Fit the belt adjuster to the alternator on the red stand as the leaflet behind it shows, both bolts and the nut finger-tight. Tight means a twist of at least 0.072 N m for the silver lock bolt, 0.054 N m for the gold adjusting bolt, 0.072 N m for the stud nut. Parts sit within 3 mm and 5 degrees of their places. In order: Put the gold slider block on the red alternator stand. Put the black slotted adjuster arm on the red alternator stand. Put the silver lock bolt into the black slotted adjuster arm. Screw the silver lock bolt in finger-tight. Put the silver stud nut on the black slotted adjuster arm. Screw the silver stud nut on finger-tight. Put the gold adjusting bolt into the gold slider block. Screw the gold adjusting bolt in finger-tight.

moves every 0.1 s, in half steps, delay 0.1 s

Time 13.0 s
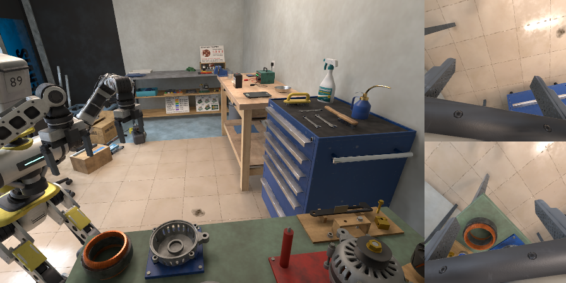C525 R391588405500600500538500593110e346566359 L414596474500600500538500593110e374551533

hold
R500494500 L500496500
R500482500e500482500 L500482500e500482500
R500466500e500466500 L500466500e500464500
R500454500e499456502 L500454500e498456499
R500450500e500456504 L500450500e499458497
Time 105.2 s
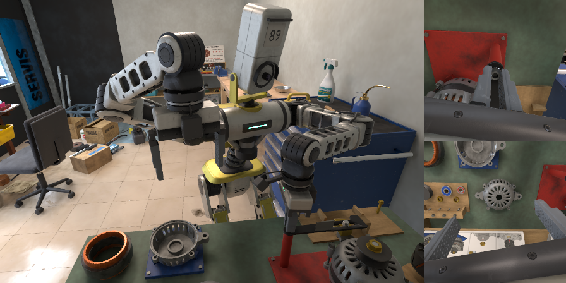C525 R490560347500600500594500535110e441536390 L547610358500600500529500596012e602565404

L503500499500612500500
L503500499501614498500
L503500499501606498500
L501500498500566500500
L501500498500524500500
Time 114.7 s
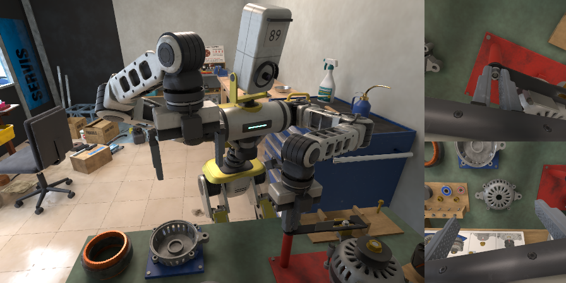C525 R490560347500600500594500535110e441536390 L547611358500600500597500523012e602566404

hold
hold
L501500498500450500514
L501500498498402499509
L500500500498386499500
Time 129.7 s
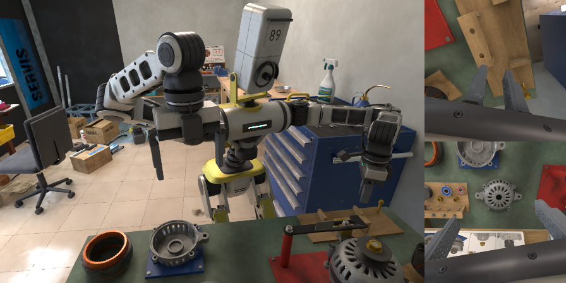C525 R490560347500600500594500535110e440536390 L617618394500600500540500592024e657574453

L584518543500492500500
L577516538500492500500
L556510527
L534506516501496498500
L523504512501496498500
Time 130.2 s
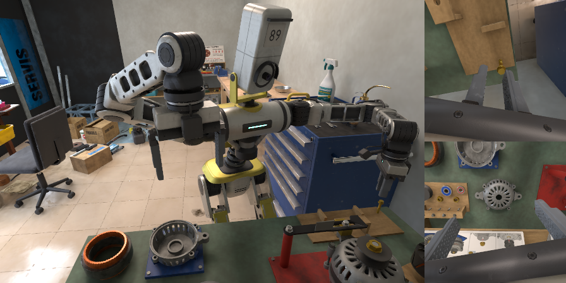C525 R490560347500600500594500535110e440536390 L639622405500600499533501594024e661576474

L518504509
L511502505
hold
hold
hold
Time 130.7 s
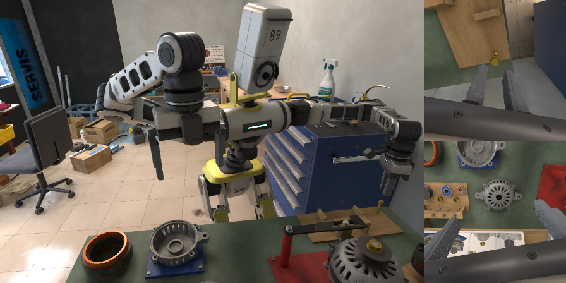C525 R490560347500600500594500535110e441536390 L642623407500600500532500595024e661576476

L498524499
L498546499502502501500
L500548500
L500538500
L500520500
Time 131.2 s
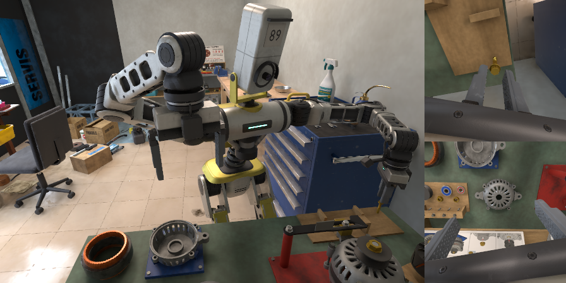C525 R490560347500600500594500535110e441536390 L642632407500600501533499595024e661578476

L500506500
hold
L500500500500500500476
hold
hold
hold
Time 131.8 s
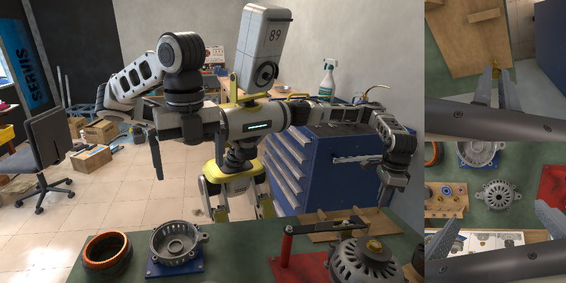C525 R490560347500600500594500535110e441536390 L642633407500600501533499595011e661578476

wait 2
L495482496500498515500
L489464491500496530500
L482460482501494539500
L475468472502492546500
L470478462504492549500e499504467
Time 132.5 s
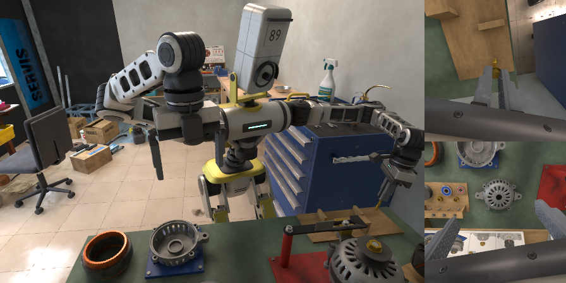C525 R490560347500600500594500535110e441536390 L639626404477597500528506596011e661578474

L467484454502494548500e497504460
L467484449502494548500
L468482452502492548500
L467484454502492548500
L465484453502492548500
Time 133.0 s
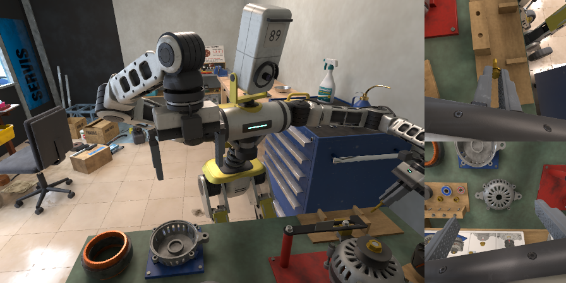C525 R490560347500600500594500535110e441536390 L631621392439579500518514597011e660580464

L465486453504492549500
L466488456502492548500
L466490458502492548500
L463490459502492548500
L463492459502492548500
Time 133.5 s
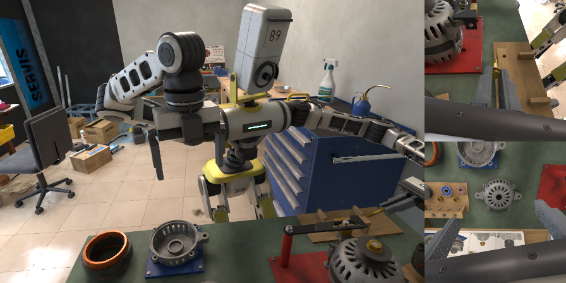C525 R490560347500600500594500535110e441536390 L621617379408539495502517598011e655591450

L464494461502492548500
L466496467501494544500
L472498473503496536500
L485500485502496520500
hold
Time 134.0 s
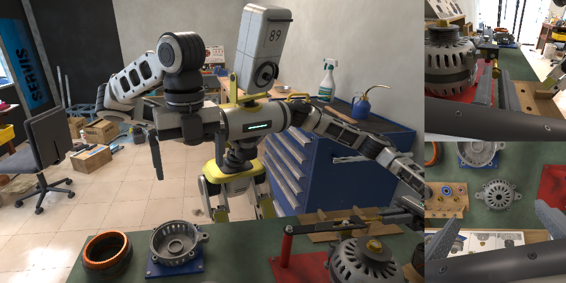C525 R490560347500600500594500535110e441536390 L612616369401500490490514599011e648601443

hold
L497500501
L494500500499502497500
L492500499
L490500498
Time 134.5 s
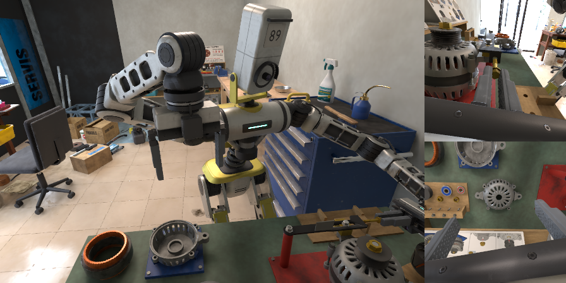C525 R490560347500600500594500535110e441536390 L611616369401500490490514598011e648601443

L489502500
L489502500
L489500500
L490500498
L490500498
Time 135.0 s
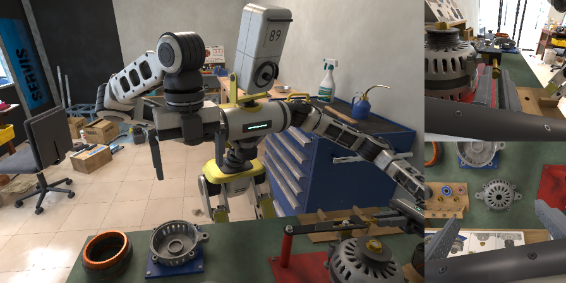C525 R490560347500600500594500535110e441536390 L608616369401501490490514598011e648601444

L489500500e503494499
L489500500
L490498498
L489500500
L489500500
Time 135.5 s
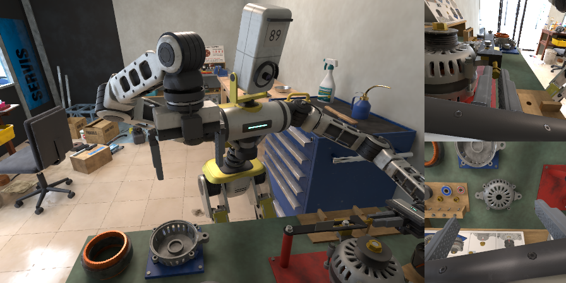C525 R490560347500600500594500535110e441536390 L605616369401501490490514598011e649601444

L492500499
L490500498
L489500500
L489500500
L490500498
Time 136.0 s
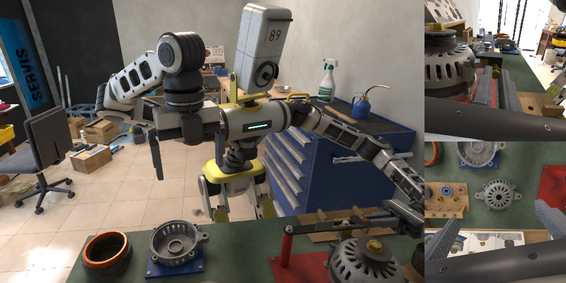C525 R490560347500600500594500535110e441536390 L602616368401501490490514598011e649601444

L490500498
L489500500
L492500499
L496500500
L496500498
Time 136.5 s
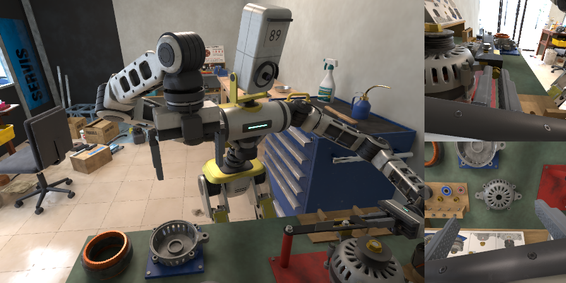C525 R490560347500600500594500535110e441536390 L600616368401501490490514598011e648602444

L496500500
hold
hold
L496500500467502497500
L496500500431502493500
L494500500419500492500
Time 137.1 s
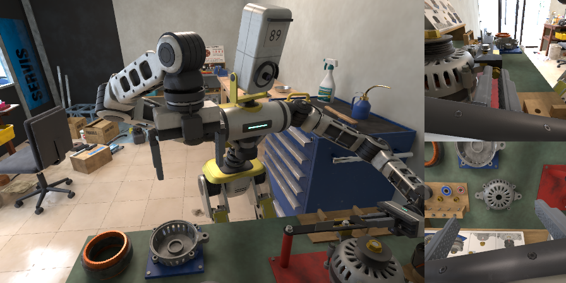C525 R490560347500600500594500535110e441536390 L600616368401501490491538592011e648603444

L494500500419500492500
L494500500419500492500e497510501
L496500500423502492500
L496500500450502495500
hold
